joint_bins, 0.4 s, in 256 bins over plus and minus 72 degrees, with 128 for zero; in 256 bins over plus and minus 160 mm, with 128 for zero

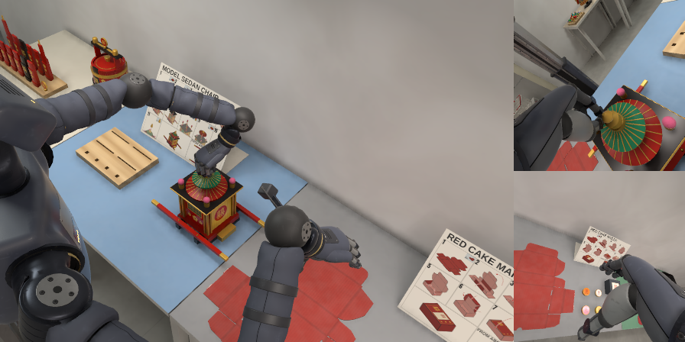R joints 74 59 -45 111 66 -95 40, 540 -301 549, 0 0 -100, 100 0 0, 96, tips 15 -12 123, 21 106 124, 4 106 125, -13 107 122, -28 104 102. L joints 79 27 -103 52 109 -104 -156, 530 264 257, -1 0 -100, 100 -1 -1, 0, tips 13 -51 120, 21 -53 123, 6 -44 72, -10 -40 63, -21 -39 57. Torso joints 919. Camera 160 -680 1353, 34 59 -73, 89 -45 6

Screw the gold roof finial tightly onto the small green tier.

128 129 128 128 128 128 128 255 128 128 128 128 128 128 128 128 128 128 128 128 128 128 128 128 128 128 129 128 128 129 96 126 169 134 125 93 135 128 128 130 128 128 130 128 128 129 128
